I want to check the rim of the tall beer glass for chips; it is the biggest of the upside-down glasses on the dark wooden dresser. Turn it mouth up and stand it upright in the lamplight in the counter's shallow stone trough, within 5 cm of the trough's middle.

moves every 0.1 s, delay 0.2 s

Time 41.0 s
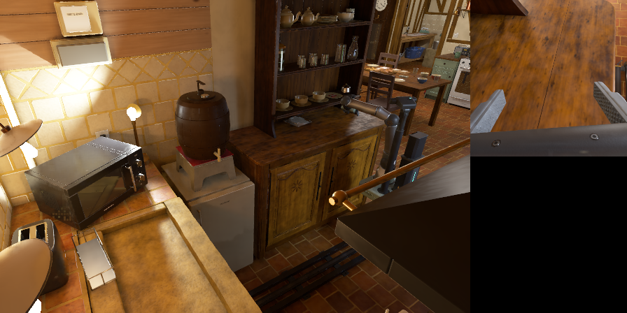C529 R743732859549565558573506432110e787715774

hold
R500498500
R500494500e500494500
R500489500e500488500
R500484500e501483500
R500480500e500481500
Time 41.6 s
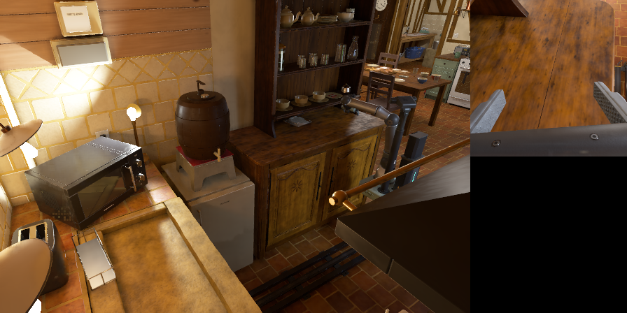C529 R743730859549565558573506432110e787714774

R500475500e498480500
R500476500e498480499
R500479500e499480500
R500480500e500480500
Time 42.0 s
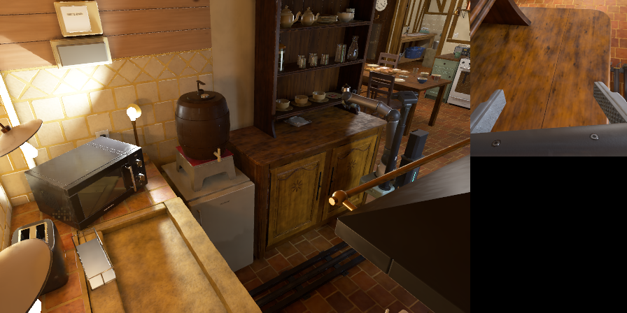C529 R743719859549565558573506432110e786704774

R500480500e500480500
R500480500e500480500
R500481500e500480500
R500480500e500480500
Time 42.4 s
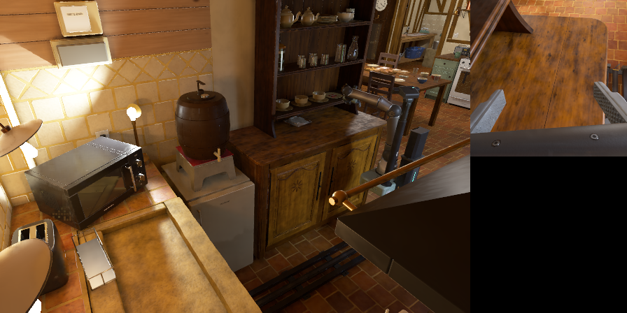C529 R743710859549565558573506432110e786695774

R500481500e500480500
R500480500e500480500
R500480500e500480500
R500480500e500480500
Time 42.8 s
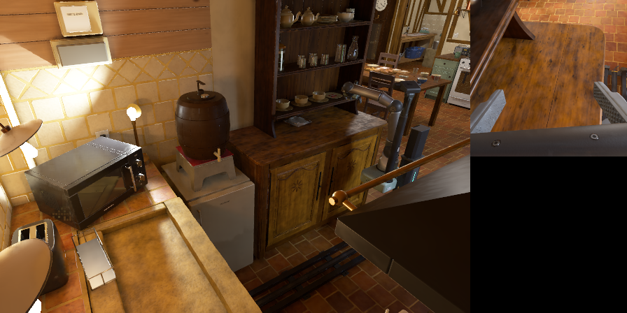C529 R743703859549565558573506432110e786688774

R500481500e500480500
R500480500e500480500
R500480500e500480500
R500481500e500480500
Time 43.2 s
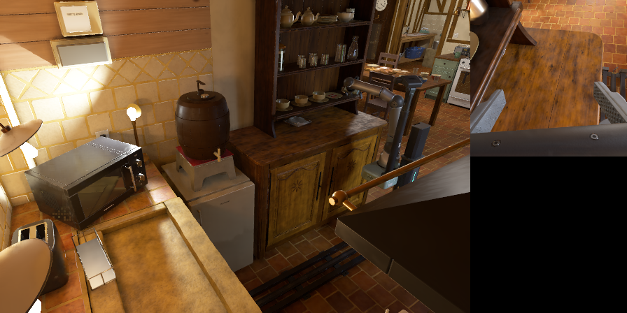C529 R743694859549565558573506432110e786679774

R500481500e500480500
R500482500e501480501
R500487500e502480501
R500493500e502487500
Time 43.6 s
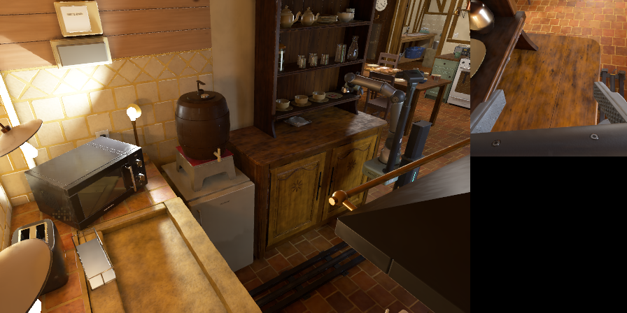C529 R743685859549565558573506432110e786670774

Re500496500
hold
hold
hold
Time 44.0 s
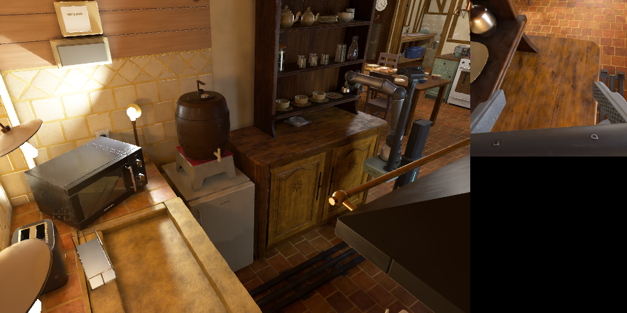C529 R743683859549565558573506432110e787665774

R499493502501501504500
R497487504503502509500
R496482505504503515500
R495477506505504520500
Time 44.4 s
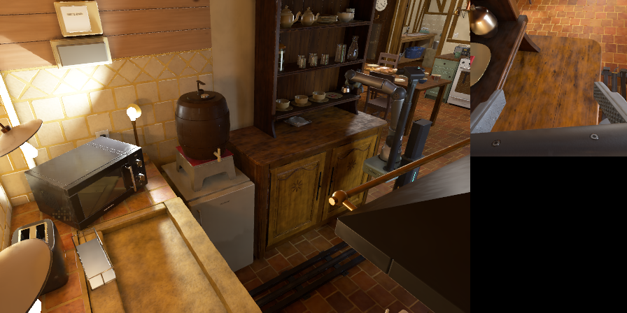C529 R743681859547566558572510431110e787665774

R495472509507506524500e507498505
R493469511508506527500e503499499
R491467511508506529500
R492467512508506529500
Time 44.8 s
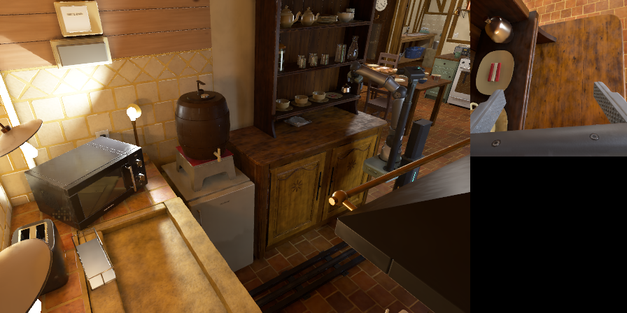C529 R741670863528573562559538429110e790664777

R493469514509507529500
R492470513509507529500
R492471513509506529500
R492472515508506529500
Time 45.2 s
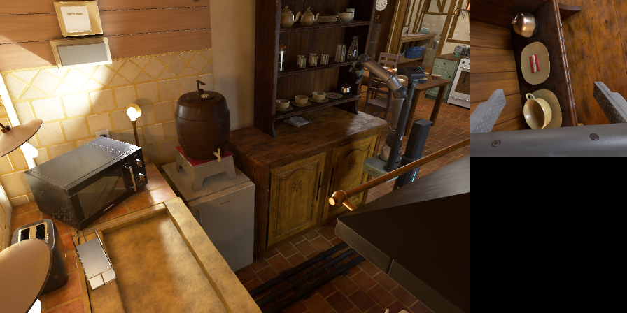C529 R737656868502572569528566431110e791664776

R492473515508506529500
R493474517509506529500
R493474516509506529500
R493475517509506529500
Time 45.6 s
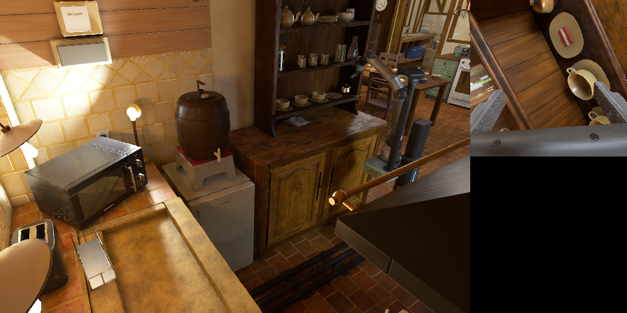C529 R734644875479559578488578439110e791664773

R494478518509506529500e499501492
R494479518508507529500
R494480518508506529500
R495481519509506529500
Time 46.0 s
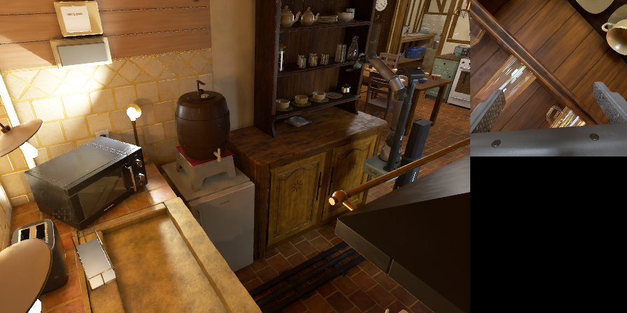C529 R731633882466535587448571451110e790665769

R496483518509507529500
R495484519509507529500
R495486520509506529500
R497488520508506528500
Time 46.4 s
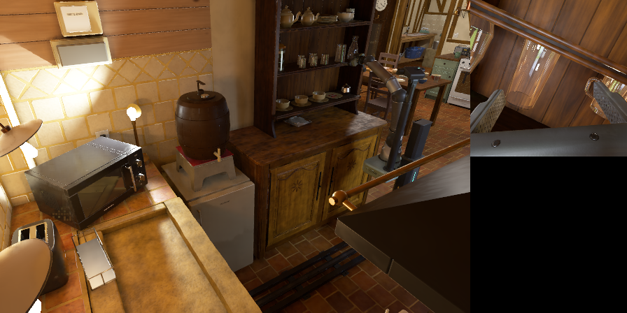C529 R729625890466508594417545466110e785666766

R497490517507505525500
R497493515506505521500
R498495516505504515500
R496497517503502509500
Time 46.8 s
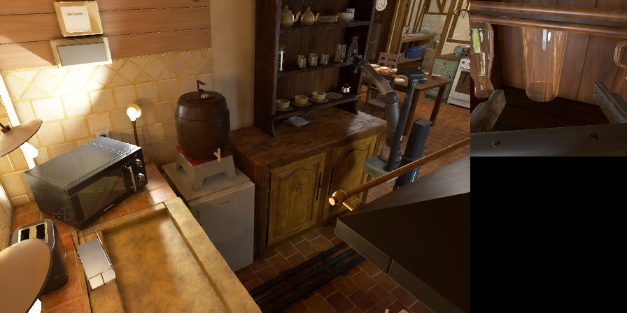C529 R727620899475486596403511477110e771670767

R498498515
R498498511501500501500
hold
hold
